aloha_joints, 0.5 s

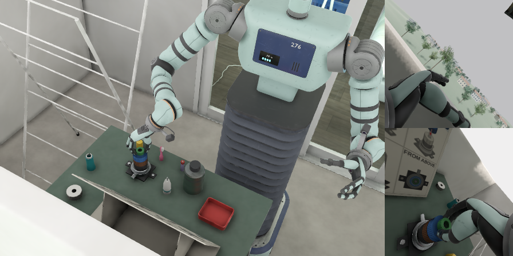R joints 15 39 -23 112 50 -129 130, 420 -337 111, 0 -1 -100, 56 -83 1, 23, tips 13 20 104, 20 56 106, 5 56 106. L joints 5 20 11 131 45 -44 101, 475 261 406, 64 -75 14, -76 -65 -1, 81, tips 13 10 103, 18 -89 104, 3 -89 105. Torso joints 345. Base. Camera 1198 174 1188, -64 -27 -72, -44 90 6
[0.089, 0.349, 0.198, 2.285, 0.784, -0.768, 1.765, 1.00, 0.013, 0.010, 0.103, 0.018, -0.089, 0.104, 0.003, -0.089, 0.105, 0.258, 0.680, -0.394, 1.962, 0.878, -2.252, 2.261, 0.29, 0.013, 0.020, 0.104, 0.020, 0.056, 0.106, 0.005, 0.056, 0.106, 0.345, 0.000, 0.000, 0.000]

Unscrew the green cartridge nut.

[0.090, 0.349, 0.197, 2.284, 0.784, -0.767, 1.765, 1.00, 0.013, 0.010, 0.103, 0.018, -0.089, 0.104, 0.003, -0.089, 0.105, 0.206, 1.151, -0.534, 2.010, 0.880, -1.146, 1.178, 0.08, 0.014, 0.039, 0.099, 0.019, 0.049, 0.104, 0.005, 0.049, 0.102, 0.345, 0.000, 0.000, 0.000]
